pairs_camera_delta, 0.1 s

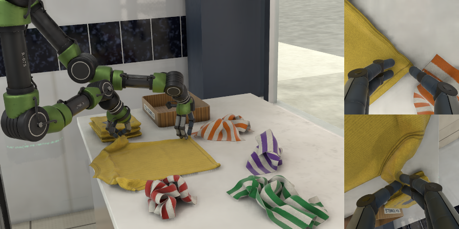R -210 71 1698, -13 62 77, -98 -20 0, 0, tips 0 -8 145, 12 5 147, -12 5 147. L 58 77 1771, 5 95 30, 54 -28 79, 26, tips 0 22 145, 12 -21 147, -12 -21 147. Base. Camera 644, -5 -95 -30

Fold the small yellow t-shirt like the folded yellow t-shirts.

R: position x=+0 y=+0 z=+0 grip=+1 thumb thumb_x=+0 thumb_y=+25 thumb_z=-14 index index_x=+0 index_y=-20 index_z=-10 middle middle_x=+0 middle_y=-19 middle_z=-10 | L: position x=+0 y=+6 z=+3 grip=-1 thumb thumb_x=+0 thumb_y=+0 thumb_z=+0 index index_x=+0 index_y=+0 index_z=+0 middle middle_x=+0 middle_y=+0 middle_z=+0
